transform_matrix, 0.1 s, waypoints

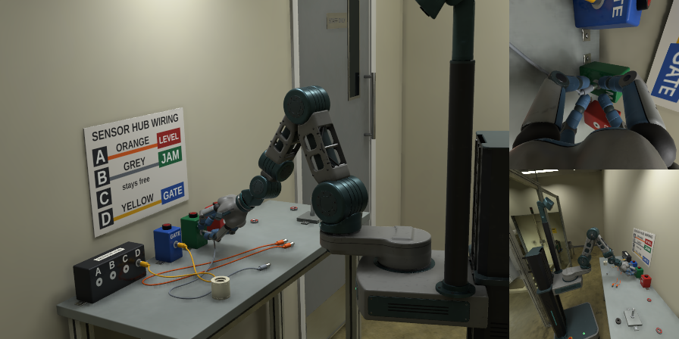R 653 -184 64, 77 -24 -59, 18 -81 56, 29, tips 0 -24 157, 24 0 157, 0 24 157, -24 0 157. Base. Camera 35 1632 683, 24 -94 -22, -97 -24 -4
matrix: 0.614 0.182 0.768 0.653 0.540 -0.807 -0.240 -0.184 0.576 0.562 -0.593 0.064; gripper: 0.029; thumb: 0.000 -0.024 0.157; index: 0.024 0.000 0.157; middle: 0.000 0.024 0.157; ring: -0.024 0.000 0.157
base: 0.000 0.000 0.000

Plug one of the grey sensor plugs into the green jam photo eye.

matrix: 0.614 0.182 0.768 0.654 0.540 -0.806 -0.241 -0.184 0.576 0.563 -0.593 0.064; gripper: 0.021; thumb: 0.000 -0.021 0.158; index: 0.019 0.000 0.157; middle: 0.000 0.020 0.157; ring: -0.019 0.000 0.158
base: 0.000 0.000 0.001
